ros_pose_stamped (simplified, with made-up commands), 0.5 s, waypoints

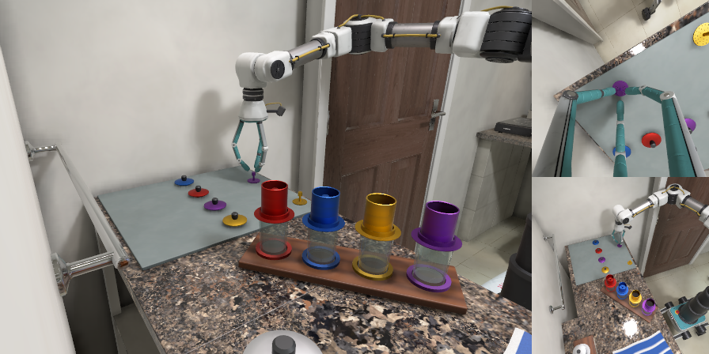R 489 -639 965, -1 0 -100, 87 50 0, 22, tips 0 -18 199, 15 9 199, -15 9 199. Base. Camera 1043 194 1310, -55 -76 -35, -81 58 1
pose: {position: {x: 0.4892, y: -0.6386, z: 0.9648}, orientation: {x: -0.500, y: -0.866, z: 0.002, w: 0.002}}
gripper: {position: 0.0223}
thumb: {thumb_x: 0.0000, thumb_y: -0.0176, thumb_z: 0.1994}
index: {index_x: 0.0149, index_y: 0.0088, index_z: 0.1991}
middle: {middle_x: -0.0154, middle_y: 0.0088, middle_z: 0.1995}
base: {forward: 0.0000, left: 0.0000, turn_left: 0.000}

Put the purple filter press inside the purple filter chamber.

pose: {position: {x: 0.4897, y: -0.6384, z: 0.9533}, orientation: {x: -0.500, y: -0.866, z: 0.001, w: 0.001}}
gripper: {position: 0.0226}
thumb: {thumb_x: 0.0000, thumb_y: -0.0173, thumb_z: 0.1994}
index: {index_x: 0.0151, index_y: 0.0085, index_z: 0.1991}
middle: {middle_x: -0.0152, middle_y: 0.0088, middle_z: 0.1994}
base: {forward: -0.0002, left: 0.0001, turn_left: 0.000}
